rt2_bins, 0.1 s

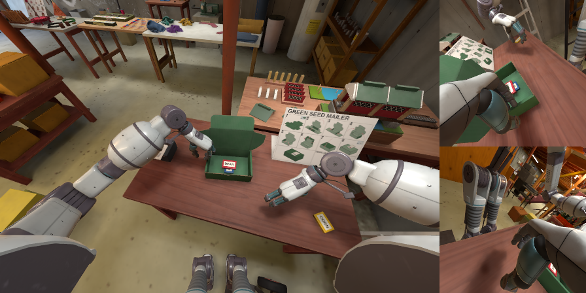R 309 -264 105, 1 9 -100, -30 95 8, 82, tips 22 7 153, 30 109 155, 6 109 155. L 520 92 119, 1 11 -99, 10 99 11, 24, tips 22 -36 153, 30 -80 155, 6 -81 155. Base. Head 0 54. Camera 120 0 745, 59 0 -81, 0 -100 0

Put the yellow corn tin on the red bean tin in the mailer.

0 120 116 125 129 128 131 80 128 128 128 128 128 128 128 128 128 128 128 128 128 128 128 203 128 128 128 128 128 128 128 128 128 128 128 128 128 128
